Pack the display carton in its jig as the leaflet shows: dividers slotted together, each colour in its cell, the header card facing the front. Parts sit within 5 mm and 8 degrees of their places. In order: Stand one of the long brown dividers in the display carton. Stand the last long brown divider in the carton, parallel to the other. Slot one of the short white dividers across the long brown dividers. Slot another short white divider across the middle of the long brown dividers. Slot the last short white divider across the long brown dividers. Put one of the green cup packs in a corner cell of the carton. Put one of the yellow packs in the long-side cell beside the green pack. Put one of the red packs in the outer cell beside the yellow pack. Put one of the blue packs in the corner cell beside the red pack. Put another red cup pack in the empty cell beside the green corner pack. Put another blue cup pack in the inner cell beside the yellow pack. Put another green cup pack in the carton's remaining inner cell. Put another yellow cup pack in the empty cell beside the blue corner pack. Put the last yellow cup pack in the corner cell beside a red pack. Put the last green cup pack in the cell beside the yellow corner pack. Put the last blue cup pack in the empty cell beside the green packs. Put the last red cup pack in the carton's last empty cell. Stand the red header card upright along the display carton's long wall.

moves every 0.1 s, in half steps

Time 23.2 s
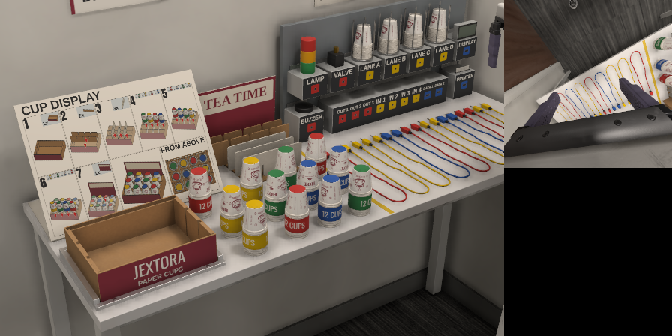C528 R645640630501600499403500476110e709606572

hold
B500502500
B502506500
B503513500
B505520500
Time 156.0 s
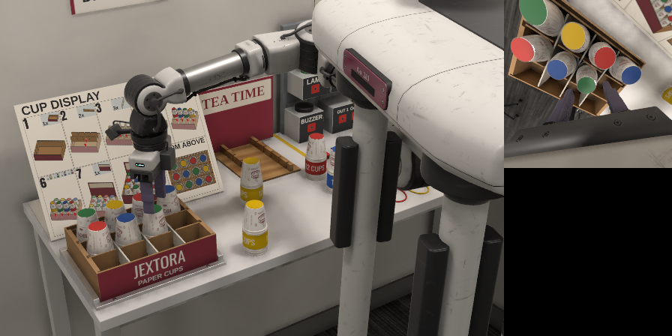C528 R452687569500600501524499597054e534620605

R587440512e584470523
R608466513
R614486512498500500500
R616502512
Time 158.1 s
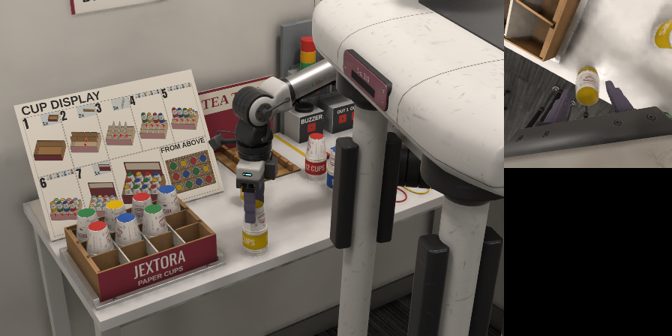C528 R501699573501600500524500597064e580622613

R500508500
hold
R500500500500500500475
hold
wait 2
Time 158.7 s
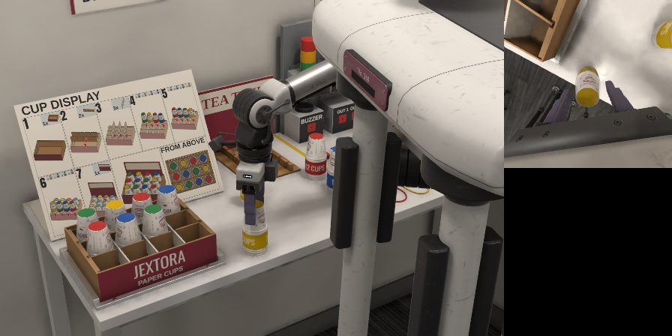C528 R501699573500600500524500597058e580623613

hold
hold
hold
hold
R498484500
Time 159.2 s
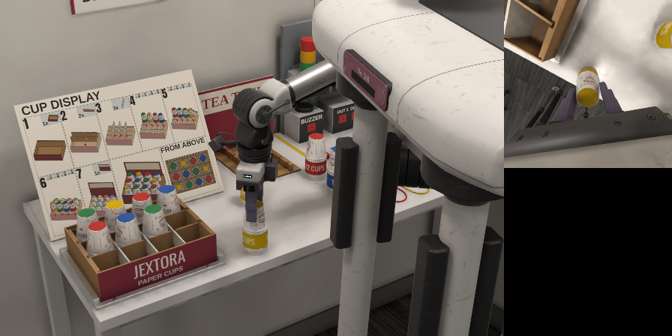C528 R501699574500600500524500597042e580623613

R494464501
R482438504e493480496
R466422506
R442418506
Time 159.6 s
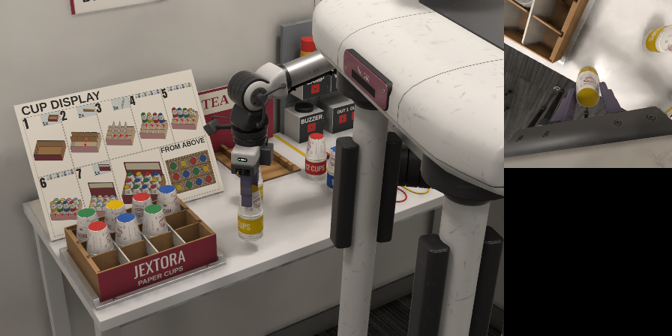C528 R498688574500600500525500597042e578619612

R421426506
R405444506500500500506
R396462504
R394480503502500500500
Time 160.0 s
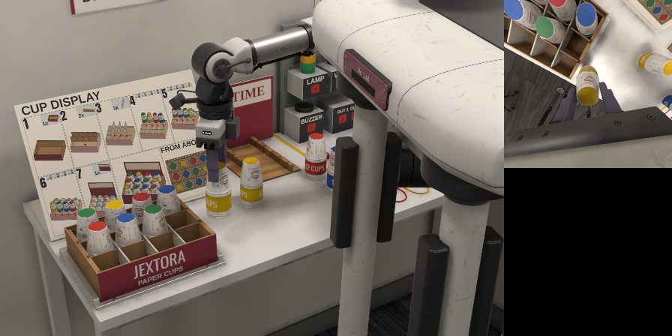C528 R480676576501600500524500597042e562614611

R400494501
R420502501
R445504501
R474504502500500502506
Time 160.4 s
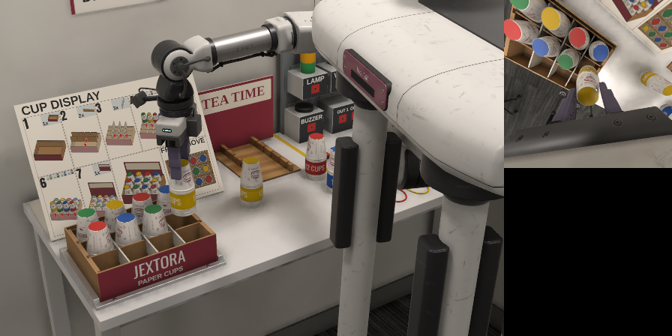C528 R463675576501600501524499597041e547614608

hold
R500502500
hold
hold
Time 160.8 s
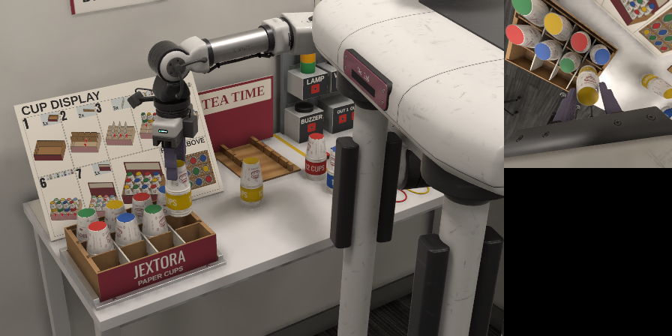C528 R462675576500600501524499597041e546614608

R500514498
R500526498
R500536498
R500540500
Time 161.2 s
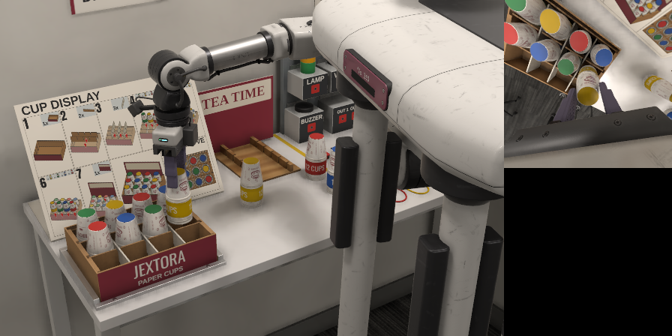C528 R462681576501600501524499597041e545616608

R500548500
R500556500
R500558500
R500554500
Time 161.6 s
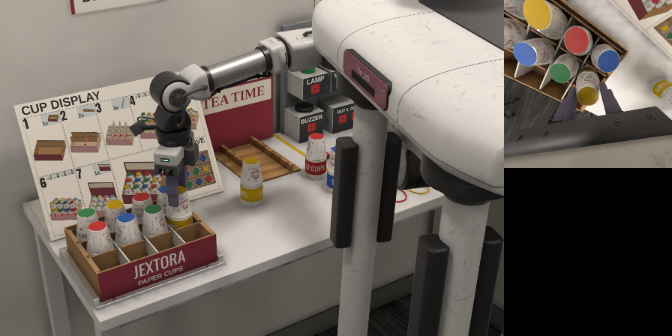C528 R462692576501600501524499597041e544621609

R502542500
R500528500500500500513
R500516502
R500506500
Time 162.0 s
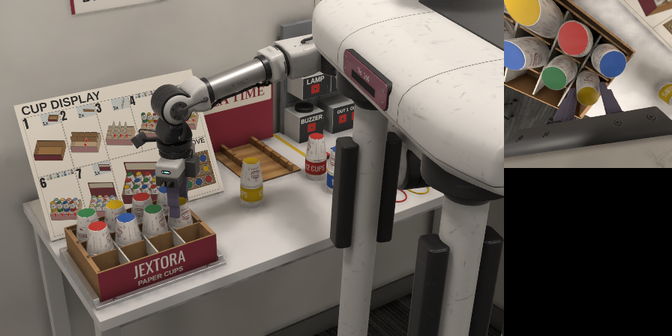C528 R462697576501600501524499597041e544624610

hold
R500500500
hold
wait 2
R500484500
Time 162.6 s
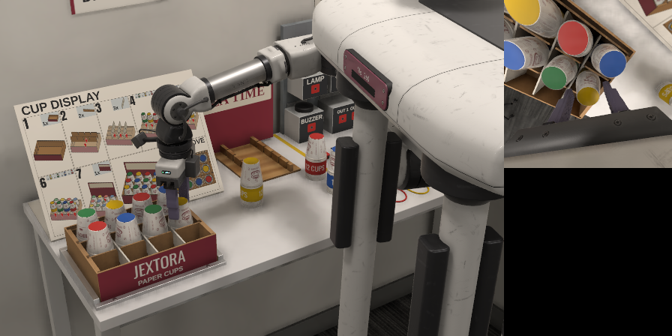C528 R462697576501600501524499597054e544624610

R500464502
R504438507
R514422517500500500510
R532422540
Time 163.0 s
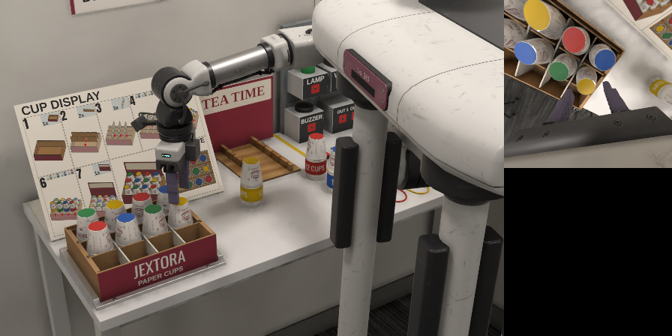C528 R463686577500600501524499597054e547619609

R550438562
R564460577500502500500e588492514
R569478584
R572494586500500500500
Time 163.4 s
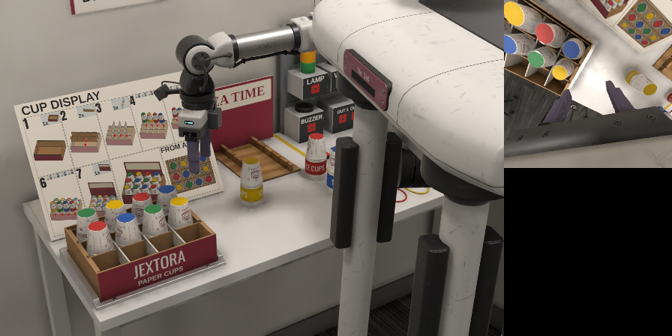C528 R475677591500600501525499597064e563616612

R572504588
R572514588
R568520587
R563526584
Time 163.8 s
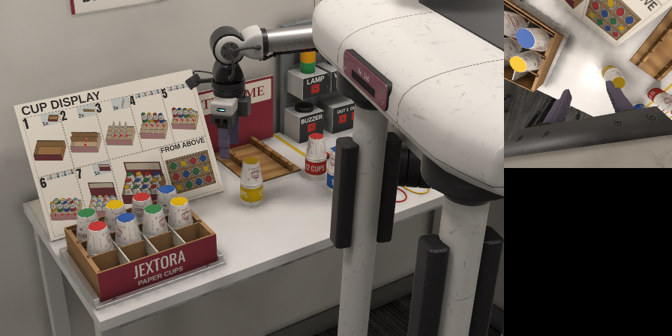C528 R490679608500600500525500597064e580619612

R557526577500500500500
R545524559
R530516540
R515508519
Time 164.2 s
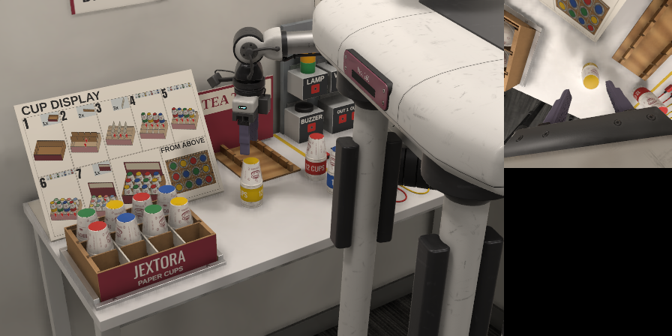C528 R499683621500600500524500597064e589622611

R506504507
hold
hold
hold
R498514499
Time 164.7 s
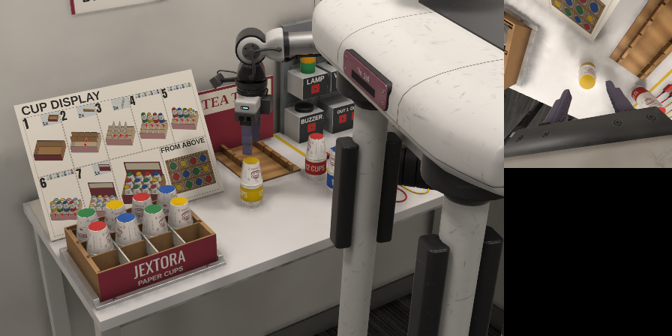C528 R500684621500600500525500597064e590623611

R498530499
R500552500
R500564500
R500560500
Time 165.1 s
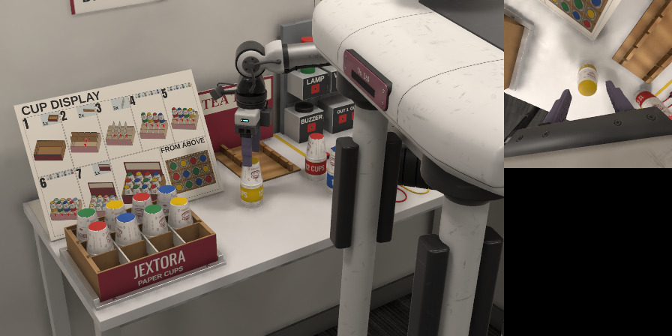C528 R500693621500600500525500597064e589627612

R500544498
R500522500
hold
hold
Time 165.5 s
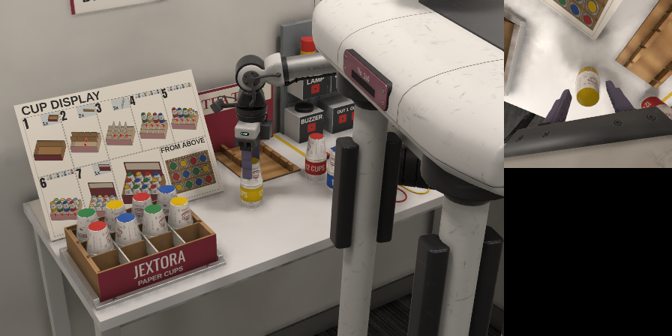C528 R500699621500600500525500597064e589630613

R500500500500500500475
hold
hold
hold
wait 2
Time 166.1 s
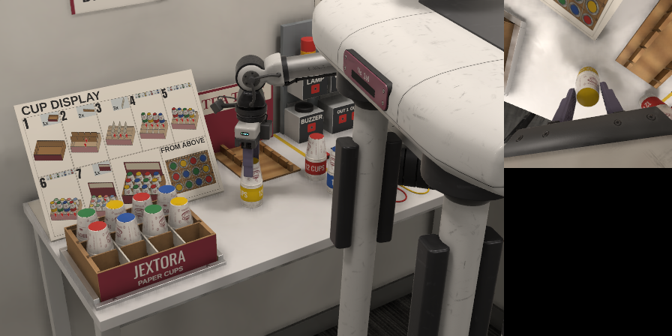C528 R500699621500600500525500597044e589630613

hold
hold
R500484500500500500496
R497464495
R491436480
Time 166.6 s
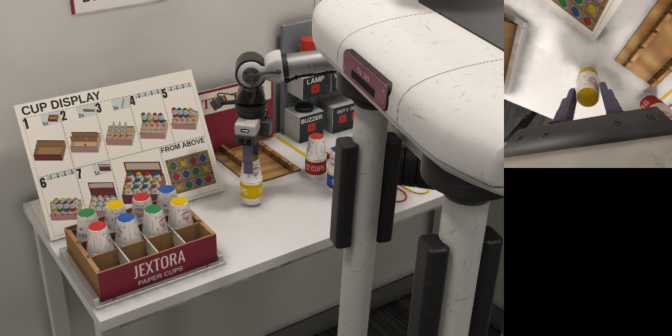C528 R500697621500600500525500597043e589628613

R483420461
R472414443
R463420429
R454432418
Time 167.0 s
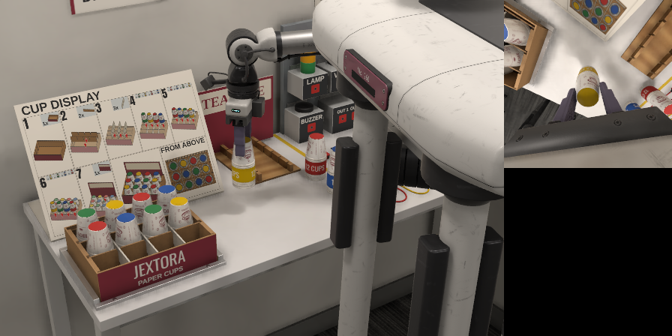C528 R496682613500600500525500597043e585619612

R448442412
R445454406
R442462405
R442468403
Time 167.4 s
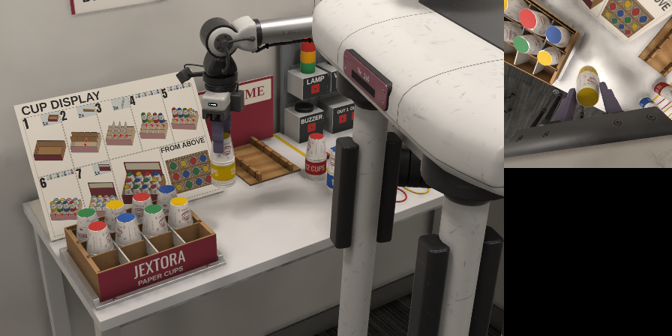C528 R483670593500600501525499597042e571612610

R440472403498500499500e410500495
R438478404e403520496
R436482402e400510487
R434490403e401494474
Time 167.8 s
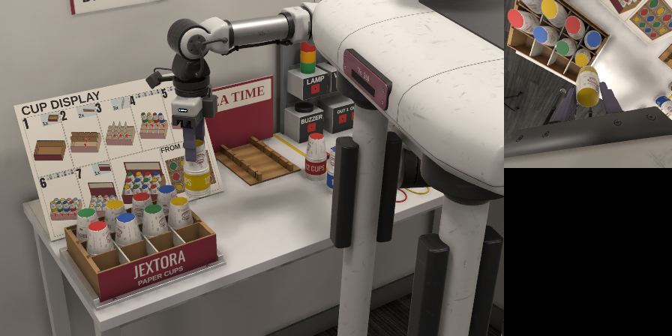C528 R471665573501600500525500597042e553612609

R430494406
R423506411
R419514419
R414526424
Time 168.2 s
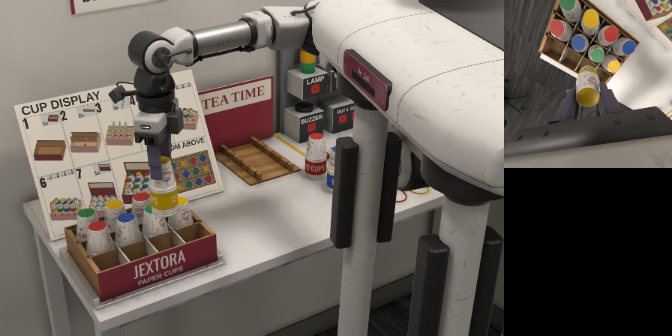C528 R455665555501600500525500597042e532611601

R412532431
R412540441502500500500
R419542451
R434538466
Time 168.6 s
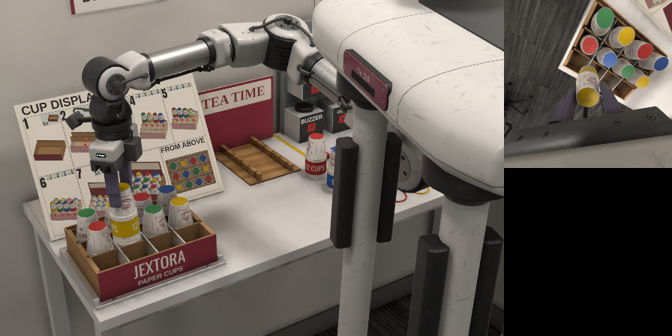C528 R438672543502600501525499597042e513615590

R454528480
R477514491
hold
hold
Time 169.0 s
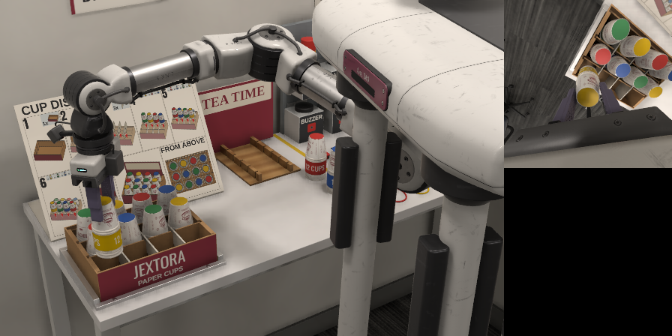C528 R432676540501600501525499597042e508617586

R500500502
hold
R500508502
R500520502500500502500
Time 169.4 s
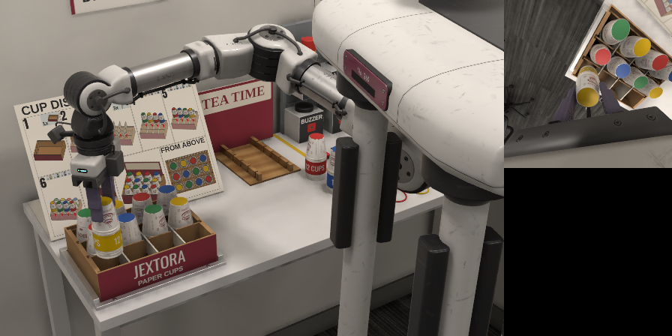C528 R432676540501600501525499597042e508617586

R500532502
R500538500500500502500
R500544500
R500552500
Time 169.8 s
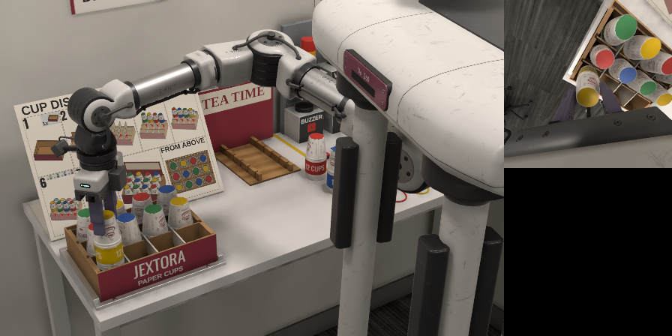C528 R432685541500600501525499597042e508621587

R500558500
R502560500
R502550500
R500536500
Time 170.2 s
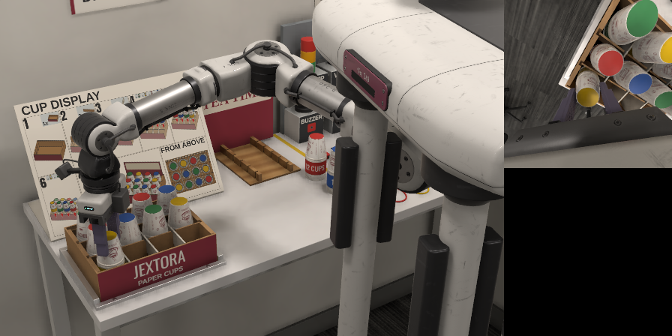C528 R432696541500600501525499597042e507626588

R500522500500500500512
hold
hold
hold
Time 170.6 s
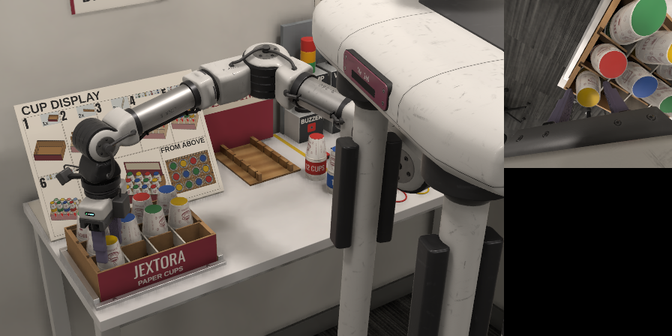C528 R432698541500600501525499597054e507627588

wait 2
R500482500
R500462502
R508432506
R521414511500500500510
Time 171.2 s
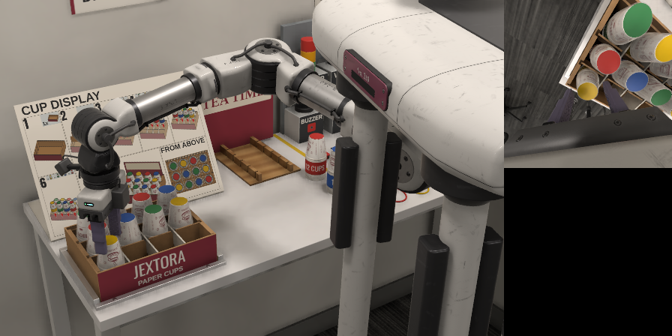C528 R432691541500600501525499597054e508624588

R547412524
R572424536
R590444549
R599460553e593478556
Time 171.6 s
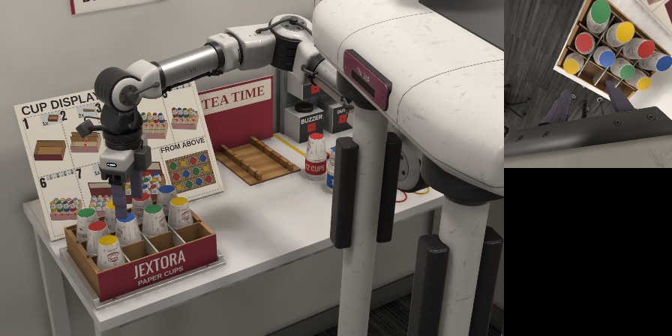C528 R445676547499600501525499597064e521614596

R604476556
R604484558
R604492558
R606498557
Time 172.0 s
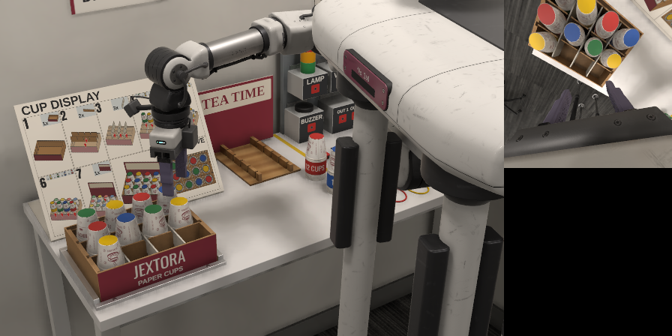C528 R466672558500600501525499597064e542612606

R606504557
R606506557
R604508558498500500500
R604512558e630526512
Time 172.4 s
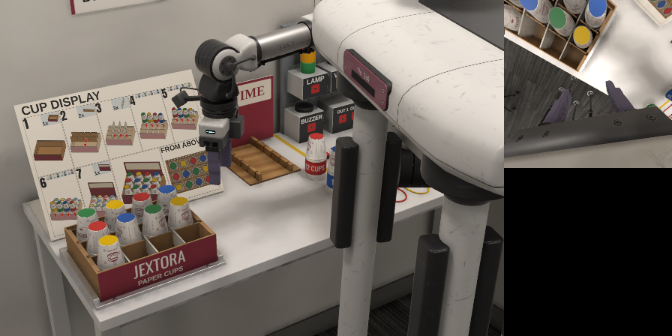C528 R485672568500600501525499597064e567613611

R604514558e632530504
R604514558e630530492
R604514558
R602516558
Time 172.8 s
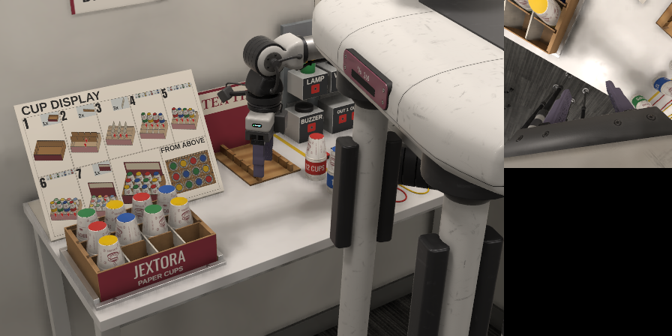C528 R506675579499600500525500597064e594619610

R602516558
R602516558
R603516560
R603516560
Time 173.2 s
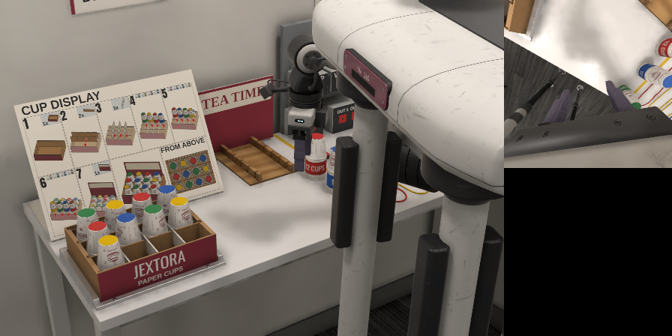C528 R529679592499600500525500597064e619626600

R603516560
R601516560
R596516557e574536431
R591514553501500498500
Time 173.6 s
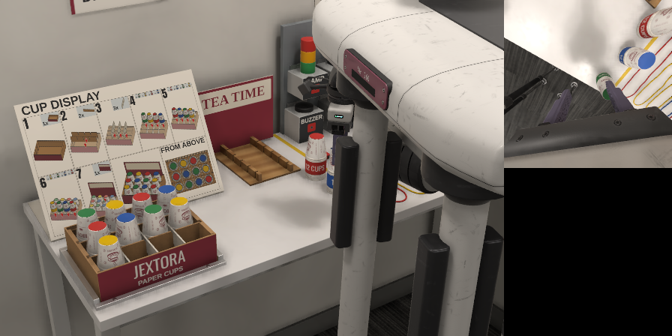C528 R550682604499600499525501597064e638633585

R571512541
R548508530
R524504515
hold
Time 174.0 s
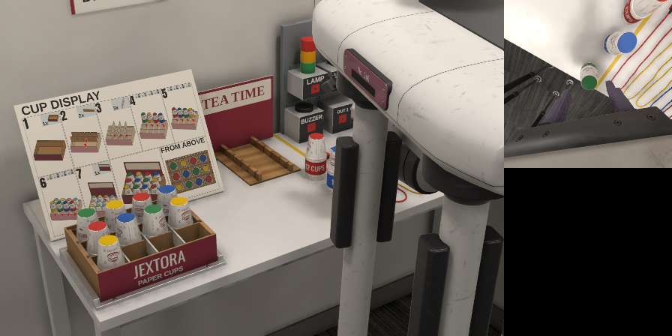C528 R561684609500600499524501597064e644636577

hold
hold
R500516502
R500532502
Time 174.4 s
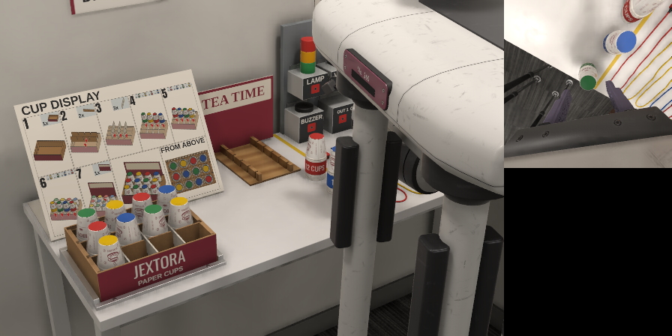C528 R561684610500600500524500597064e644636577

R500554500
R500564500
R500560500
R500544500
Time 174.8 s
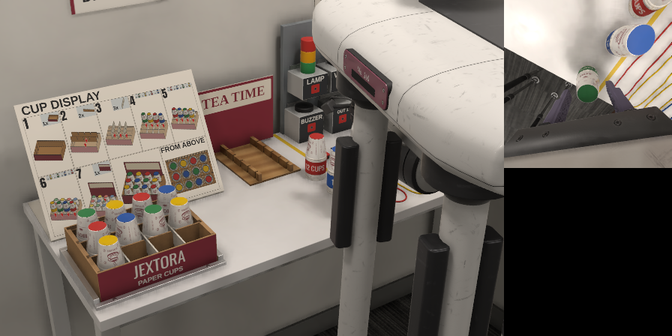C528 R561697610500600500525500597064e645642577

R500524500
hold
hold
R500500500502500500475
hold
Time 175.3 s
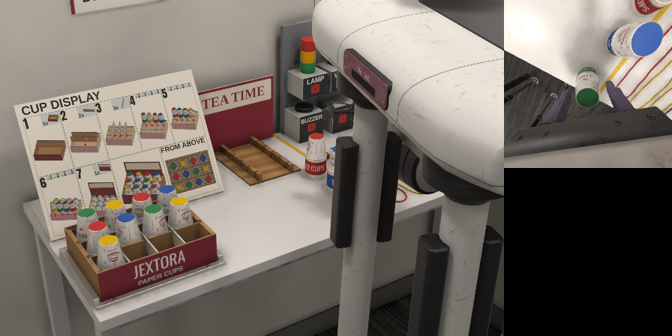C528 R561699610500600500525500597064e645643577

hold
hold
hold
hold
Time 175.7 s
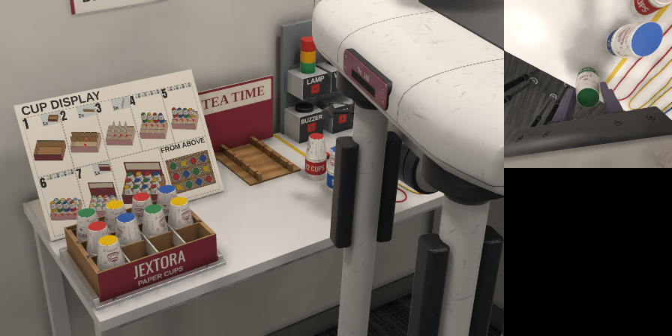C528 R561699610500600501525499597043e645643577

hold
hold
R498484500500500500496
R495466497
R481442490
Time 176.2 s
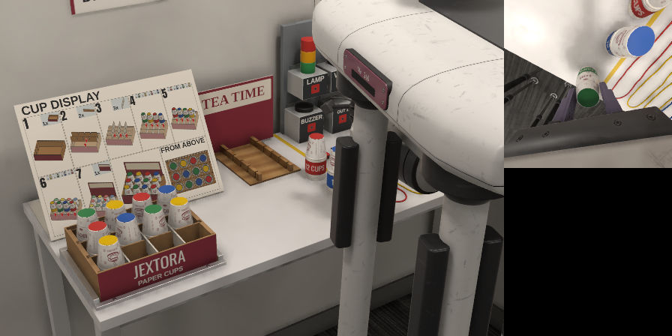C528 R561696610500600501525499597043e644641577

R462430478
R439430467498500500500
R424442456
R412456449e432468568
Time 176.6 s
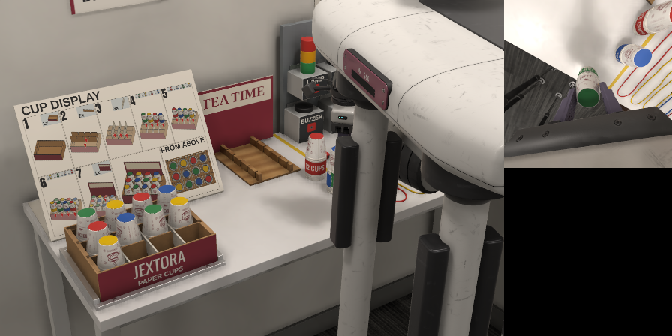C528 R550683604500600500525500597043e637633585

R407468444
R404478443
R404484443
R404490441
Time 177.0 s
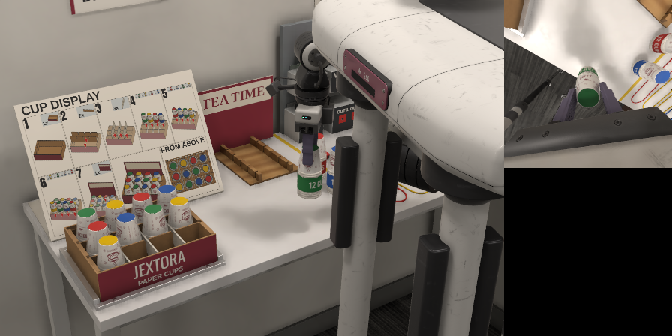C528 R528677592501600501525499597043e620626599

R404492441
R404494441
R402494443
R402494443
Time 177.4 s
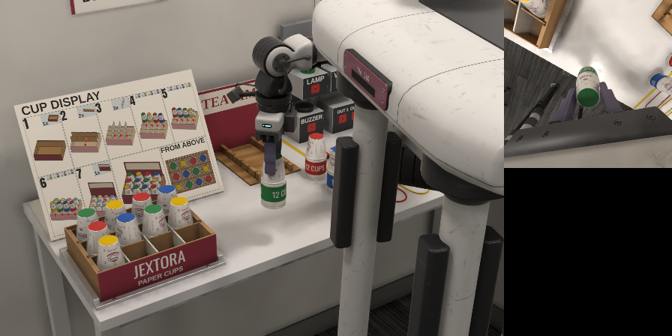C528 R508676580501600501525499597043e596619609

R402494443e376484521
R402496443
R402496443498500500500
R403494445
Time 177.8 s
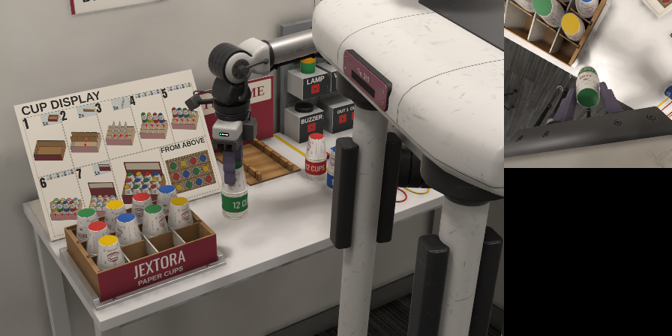C528 R491675571501600501525499597043e570616612

R403496445
R401498445
R399498446
R399498448
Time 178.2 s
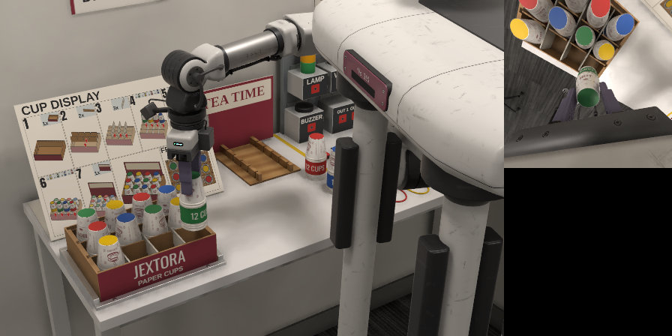C528 R468674559501600500525500597043e546614608

R400500450
R403504455502500501500
R410504460
R429504470
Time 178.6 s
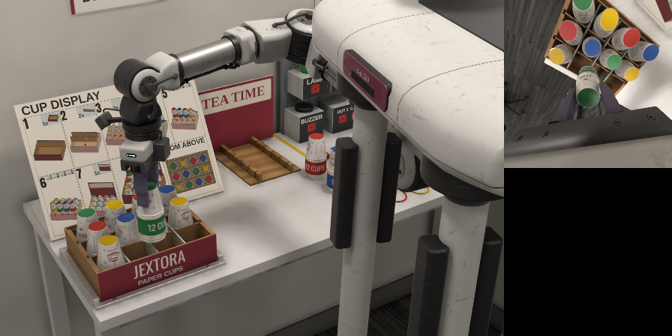C528 R451675551501600501525499597043e526614599

R452504481
R475502491
hold
hold
hold
